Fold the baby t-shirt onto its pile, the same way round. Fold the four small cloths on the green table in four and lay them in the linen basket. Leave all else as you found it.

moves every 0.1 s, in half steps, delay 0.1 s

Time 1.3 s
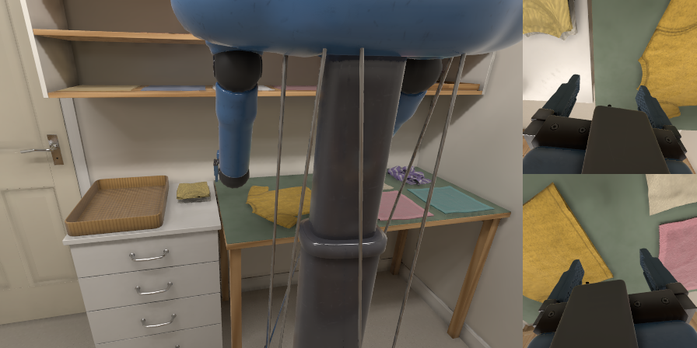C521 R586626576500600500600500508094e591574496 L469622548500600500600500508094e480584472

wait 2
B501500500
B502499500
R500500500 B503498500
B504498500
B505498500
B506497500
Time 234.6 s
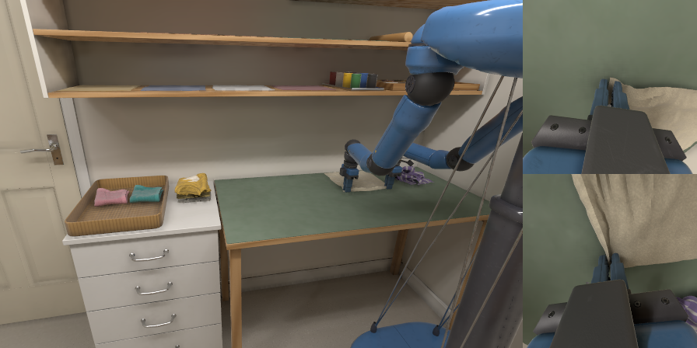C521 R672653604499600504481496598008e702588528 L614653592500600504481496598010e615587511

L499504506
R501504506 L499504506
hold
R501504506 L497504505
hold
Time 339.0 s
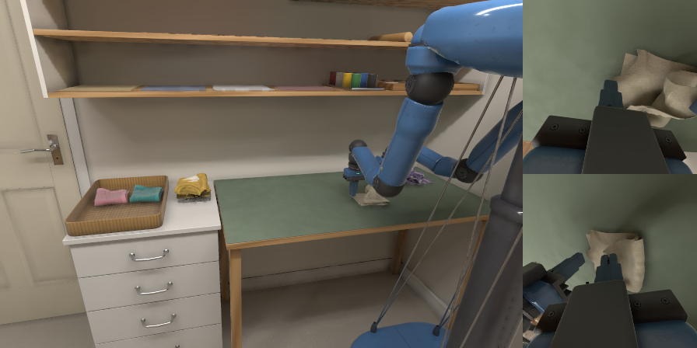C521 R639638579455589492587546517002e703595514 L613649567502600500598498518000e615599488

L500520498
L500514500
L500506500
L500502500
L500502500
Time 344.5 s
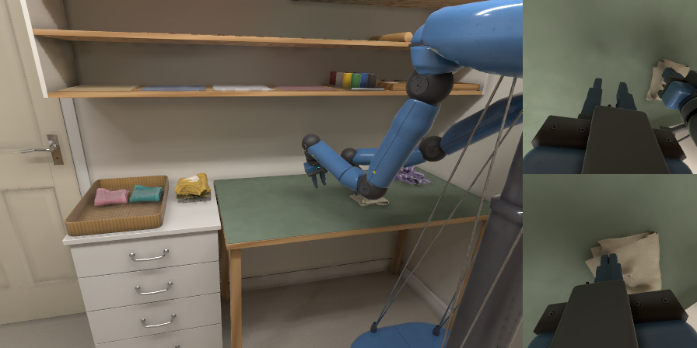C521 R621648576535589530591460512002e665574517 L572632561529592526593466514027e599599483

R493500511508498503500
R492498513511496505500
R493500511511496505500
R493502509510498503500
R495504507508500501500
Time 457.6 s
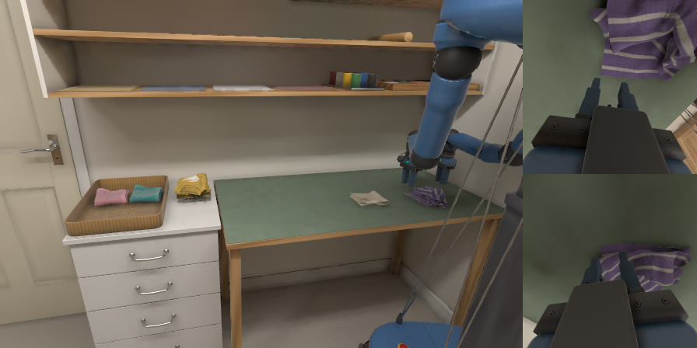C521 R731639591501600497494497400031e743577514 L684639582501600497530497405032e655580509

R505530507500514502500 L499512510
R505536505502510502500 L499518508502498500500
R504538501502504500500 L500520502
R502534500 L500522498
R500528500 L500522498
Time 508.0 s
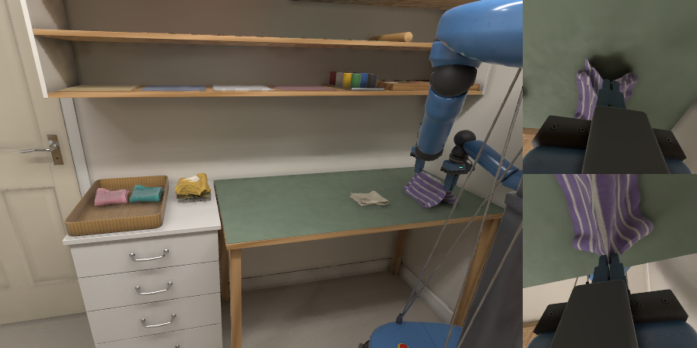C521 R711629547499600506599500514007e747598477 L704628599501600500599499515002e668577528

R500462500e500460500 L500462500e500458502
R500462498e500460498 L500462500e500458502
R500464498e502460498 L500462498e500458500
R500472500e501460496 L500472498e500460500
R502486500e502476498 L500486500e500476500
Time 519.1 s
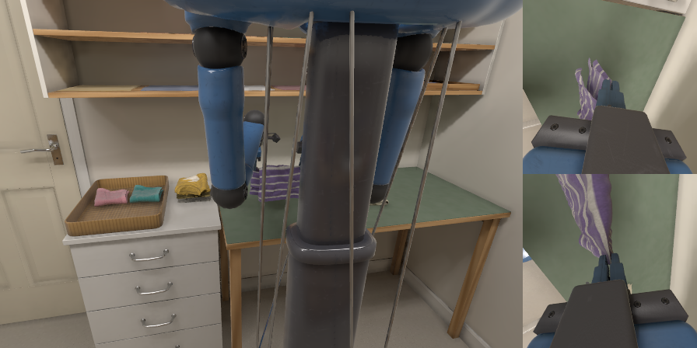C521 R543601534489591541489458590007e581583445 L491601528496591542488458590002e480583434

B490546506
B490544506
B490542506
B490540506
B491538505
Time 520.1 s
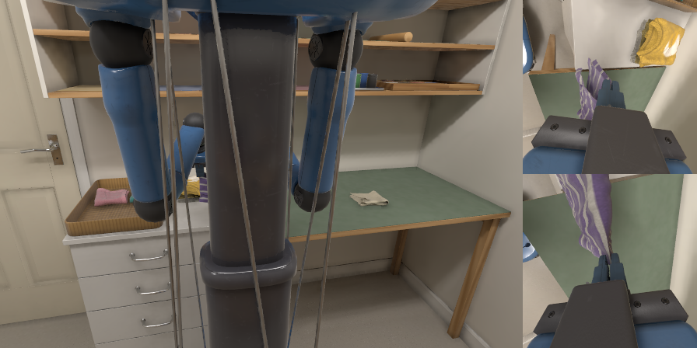C521 R495601518488591540485458590007e537583430 L444601510494591542485458589002e436583416

B495523503
B495520503
B496516502
B497513502
B498511502
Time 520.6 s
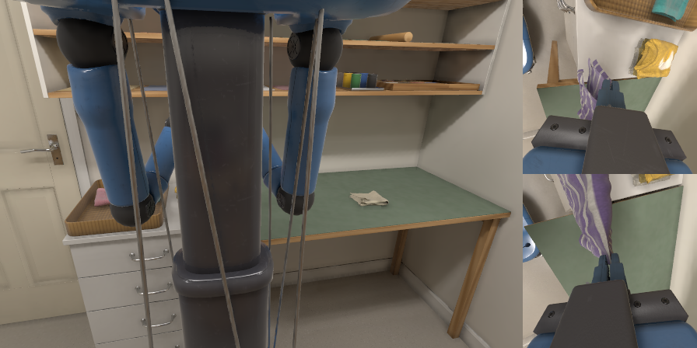C521 R483601513487591540484458589007e523583426 L431601505494591542484458589002e423583410

B498508501
B499504500
B500502500
B502507500
B504516500
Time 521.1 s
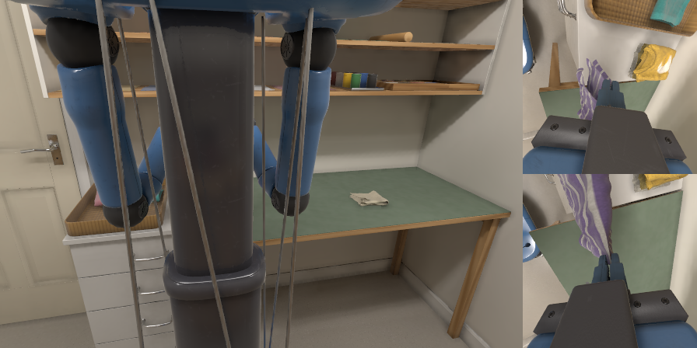C521 R480601513487591540484458589007e520583425 L429601504493591542484458589002e420583409

B507527500
B510537500
B512546500
B514553500
B515557500
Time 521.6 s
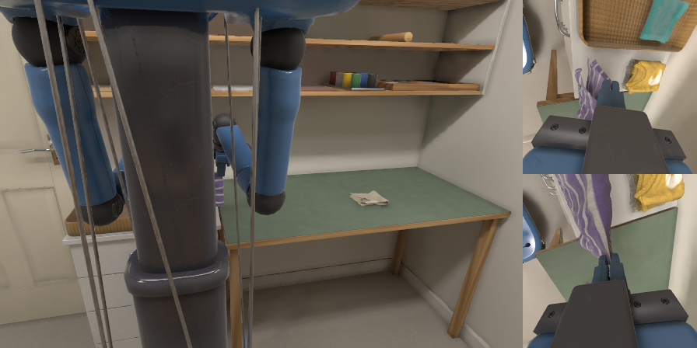C521 R457601515487591540484458589007e498583427 L406601506493591542484458589002e397583411

B516560499
B517562499
B517563500
B516562500
B515559500
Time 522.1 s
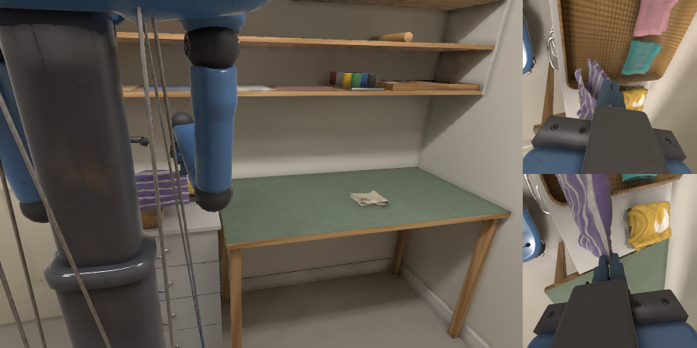C521 R422601518487591540484458589007e462583430 L371601509494591542484458589002e362583414

B514554500
B513547500
B511540499
B508531499
B506521500
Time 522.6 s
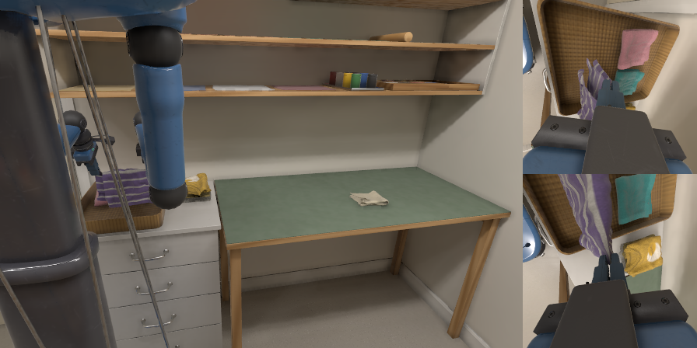C521 R396602520488591540484458589007e437583433 L344601512494591542484458589002e336583417

B503512501
hold
hold
hold
hold
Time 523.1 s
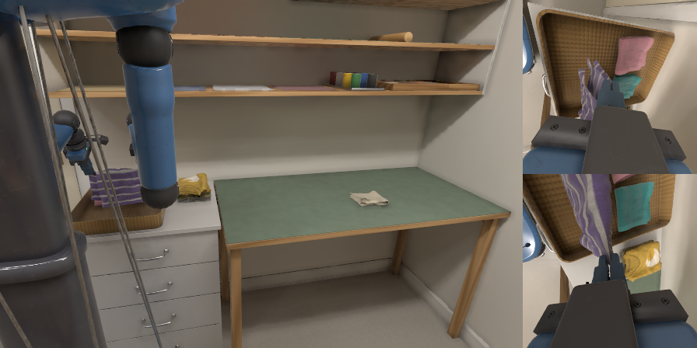C521 R393601520487591540484458589007e434583433 L342601512493591542484458589002e333583417

hold
hold
hold
hold
hold
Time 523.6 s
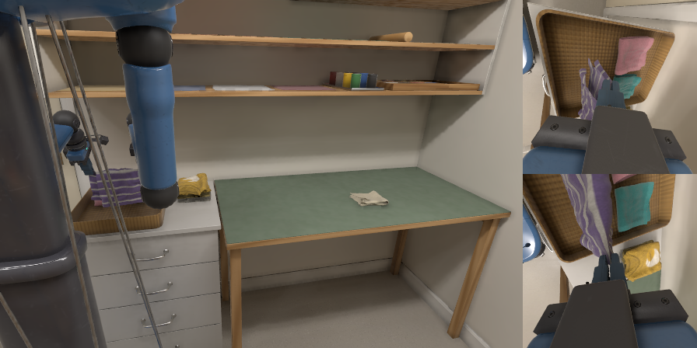C521 R393601521487591540484458589007e434583433 L341601512494591542484458589002e333583417

hold
hold
hold
hold
hold
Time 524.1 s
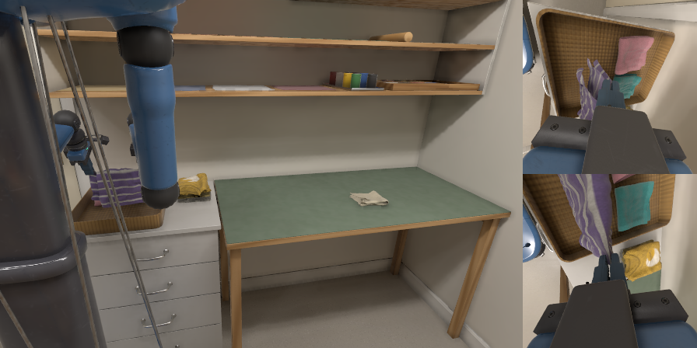C521 R393601521487591540484458589007e434583433 L342601512494591542484458589002e333583417

hold
hold
hold
hold
hold
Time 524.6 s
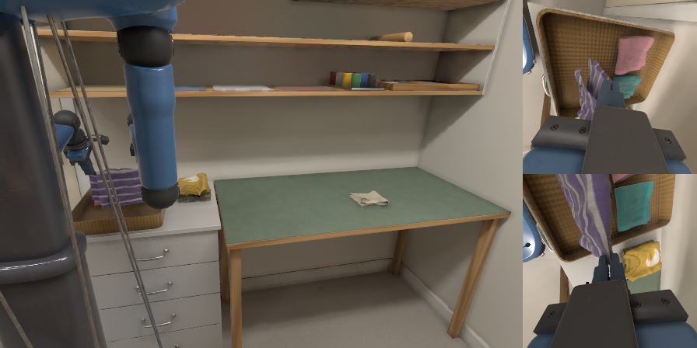C521 R393601521487591540484458589007e434583433 L342601512494591542484458589002e333583417

hold
hold
hold
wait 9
R492500517 L492500517
R483502535502500500500 L485502534502498500500
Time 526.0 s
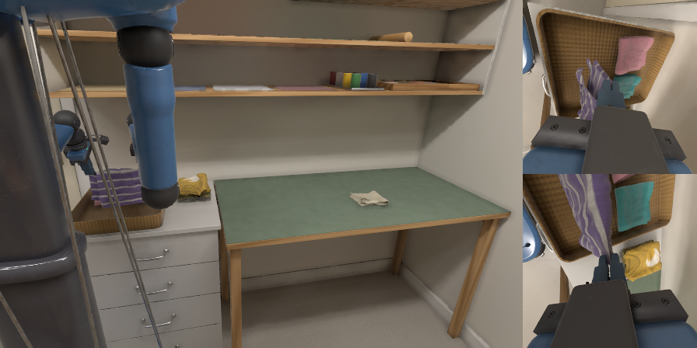C521 R393601521487591540484458589007e433583434 L342601512494591542484458589002e333583418

R480504541504498501500 L482504541504498499500
R482506541 L481506537
R483506539 L483506535502500502500
R485508534502500500500 L484508532504498501500
R486508532504498501500 L486508530
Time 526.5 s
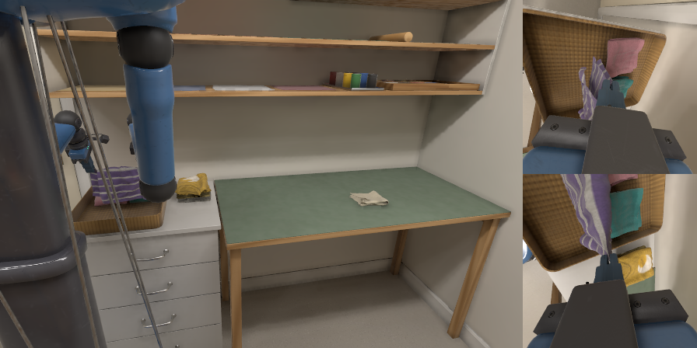C521 R388603532487590542484456588003e429581442 L337603523493590543483456588002e333582425

R486510530504498501500 L486510528
R486510530 L486510528504500501500
R486512530504500499500 L486512528
R486514528 L488514526502498502500
R486516526504498501500 L488516526504498499500
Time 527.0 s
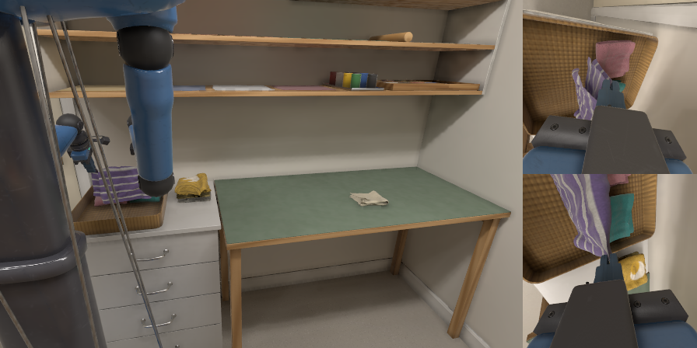C521 R384606540486589544483454587003e427580447 L333606530492589546483454587002e333581429

R488518528 L487518524504498499500
R489522526502498502500 L489520522504498501500
R491522519 L493524519
R494524515504500499500 L494526515
R497528510 L497528508502500500500
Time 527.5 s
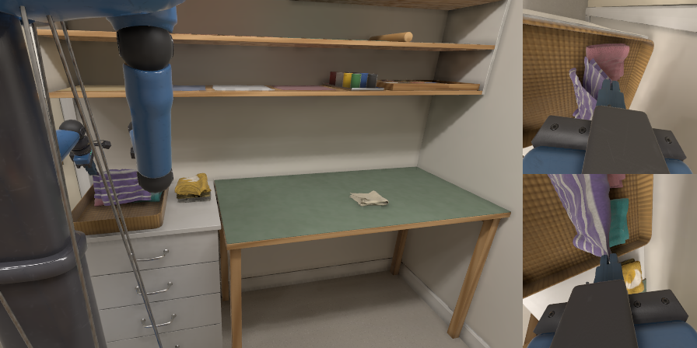C521 R381612547484587546482452586003e425579451 L330612537491587548482451585002e332580432

R499532504 L499530504
R500532502 L500532502
R500532500 L500532500
R501528496 L501528496
R503522492498500500500 L501522492498500500500
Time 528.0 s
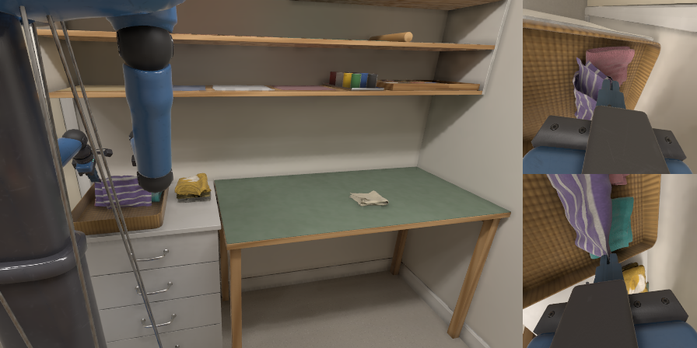C521 R381621549485587547482451585003e425579450 L330621539491587549482450585002e332580431

R504520485496500501500 L504520483
R505518479 L505518479498500498500
R505518475498500500500 L505518477498500498500
R505518475496500499500 L505518475496500499500
R505520475494498499500 L507520475494500499500
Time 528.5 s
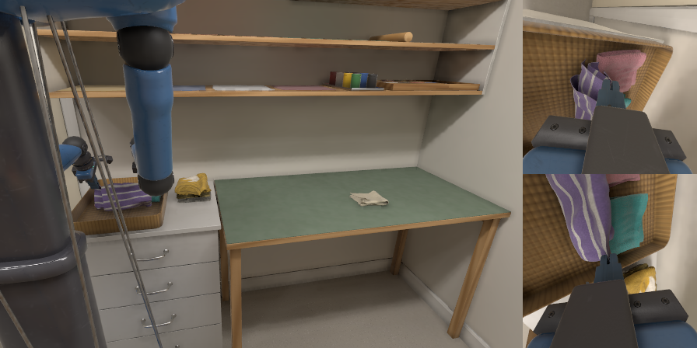C521 R382627544485588545482453586003e427580446 L331627534491588546481453586002e332581426

R506522473494498499500 L507520475494500499500
R506522473494500499500 L506522473494500499500
R506522471492500497500 L506524469492500499500
R506522469492500497500 L506522469492500499500
R506520471494500499500 L506520473494498499500
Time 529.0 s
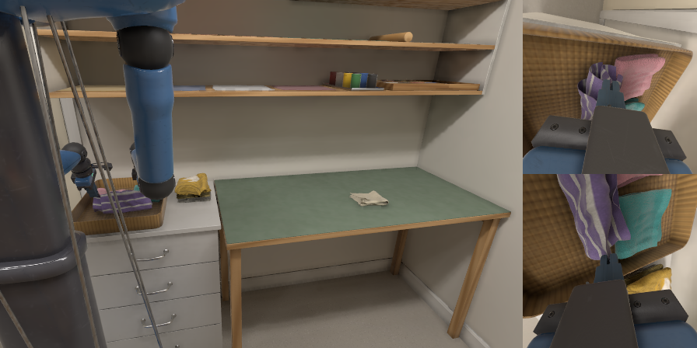C521 R383633536486591539481459589003e429581442 L332633526492591540481459589002e332582422

R504510483 L504512483496498499500
R501502496498500500500
hold
hold
hold
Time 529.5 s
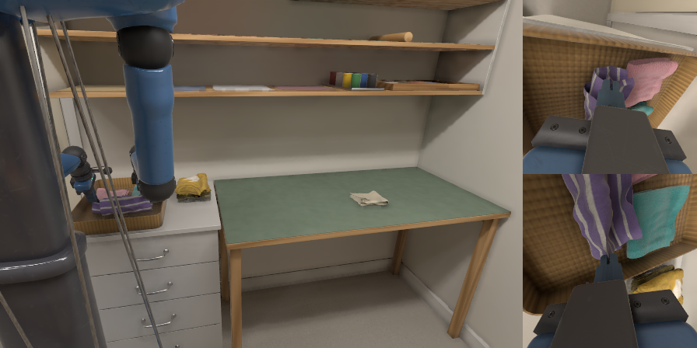C521 R384635533486592536481461590003e429582441 L333635523493592538480461590002e332582421

hold
hold
L498498498
R500500500
hold
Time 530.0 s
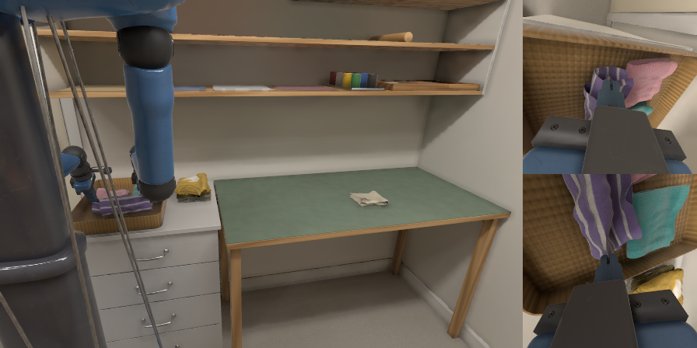C521 R384635533486592536481461590003e429582441 L333635523493592538480461590002e332582421

hold
R503508490498500498500 L503508490498500498500
R505516477496500499500 L505516479494500499500
R506518473494500499500 L506518473494500499500
R505514475494500499500 L506516473494500499500
R505514477492500499500 L505514475494500499500
